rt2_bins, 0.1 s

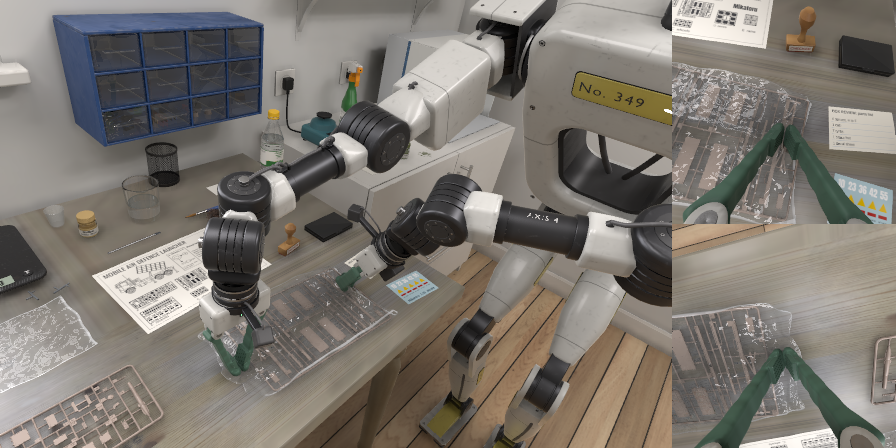R 768 -286 13, -1 0 -100, 100 -5 -1, 0. L 488 -295 35, 0 -53 -85, -100 0 0, 1. Camera 1053 112 630, -65 -52 -55, -68 72 12

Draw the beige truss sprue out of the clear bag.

0 130 128 128 128 128 128 254 128 128 128 128 128 128 255
